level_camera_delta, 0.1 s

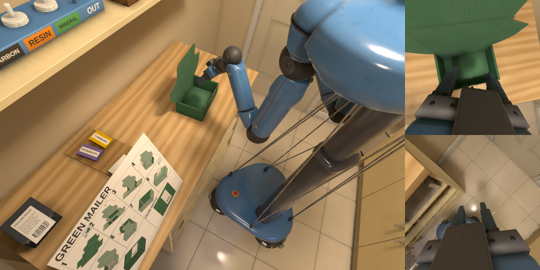R 606 843 1053, -18 91 38, 89 -1 45, 36. L 77 702 819, -38 84 38, 68 -3 73, 68. Base. Camera 889, 7 82 57, 100 -9 0

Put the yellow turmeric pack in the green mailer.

R500519500 L500519500 B500500500
